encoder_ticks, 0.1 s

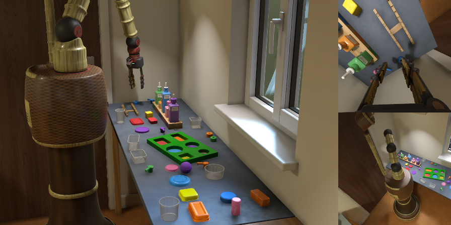R joints -41 35 31 92 6 13 -16, 478 393 919, 11 12 -99, -78 63 -1, 47. Torso joints 394. Camera -248 -2188 1633, 32 89 -32, 94 -34 0
1586,2441,2406,3090,2115,2195,1864,47,394

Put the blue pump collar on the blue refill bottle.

1576,2487,2448,2986,2280,2218,1494,47,394
